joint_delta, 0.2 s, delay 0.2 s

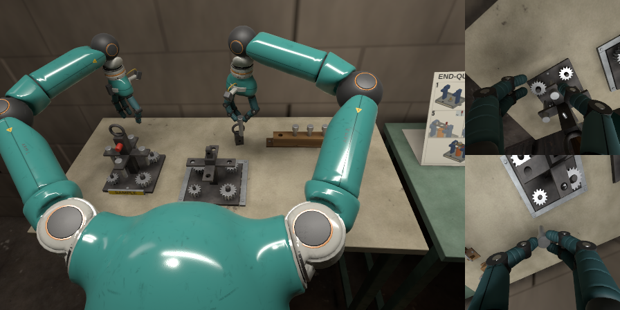R joints 133 56 -75 91 111 -96 1, 514 -75 1040, 4 7 -100, 41 91 8, 11, tips 0 -15 145, 12 13 146, -12 14 146. L joints 132 76 -88 84 -70 98 -89, 558 292 1016, 0 0 -100, -58 -81 0, 48, tips 0 33 145, 12 -32 147, -12 -32 147. Torso joints 379. Base. Camera -199 -137 1571, 71 10 -70, 7 -100 -7

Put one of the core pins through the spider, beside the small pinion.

R534414521512526502478489t500521489i500484493m500482492 L500500500500500500500501t500500500i500500500m500500500
